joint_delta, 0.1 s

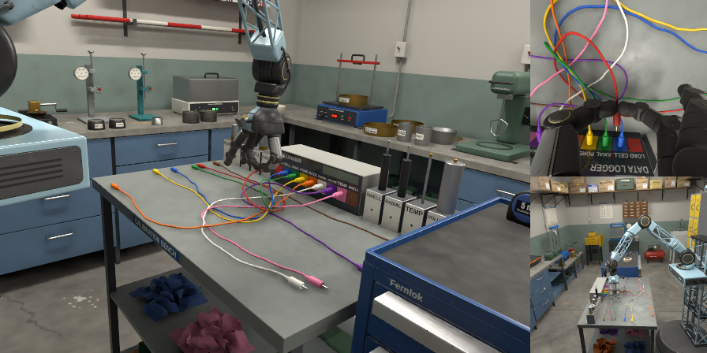R joints 15 46 21 100 -20 42 -66, 724 21 925, -7 3 -100, 13 99 2, 0, tips 0 -14 157, 30 104 172, 0 8 160, -30 104 171. Torso joints 575. Base. Camera -106 -686 1242, 74 61 -29, 65 -76 6

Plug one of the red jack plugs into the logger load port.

R449532490442494544526501t500502499i500501500m500496498r500500501 B500500500
